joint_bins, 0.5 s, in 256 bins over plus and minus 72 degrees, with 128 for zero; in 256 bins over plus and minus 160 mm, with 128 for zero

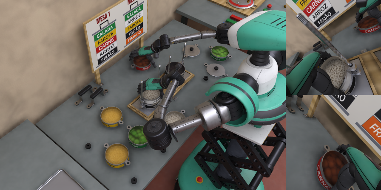R joints 80 19 -84 64 -128 43 -146, 679 -13 21, 8 5 -100, 92 38 9, 96, tips 15 -31 112, 21 124 112, 4 125 113, -13 125 110, -29 120 89. L joints 72 60 -80 133 27 -88 89, 462 174 79, 10 3 -99, -96 -27 -11, 96, tips 16 10 123, 21 -111 121, 4 -110 125, -12 -106 122, -28 -102 103. Torso joints 216. Base. Camera -116 944 1201, 41 -50 -76, -77 -64 0

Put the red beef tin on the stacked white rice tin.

128 127 128 127 128 127 128 255 128 131 130 128 121 133 128 121 133 128 121 132 128 123 132 128 128 128 128 128 128 128 240 128 128 128 127 129 128 128 128 128 128 128 128 128 128 128 128 128 128 128
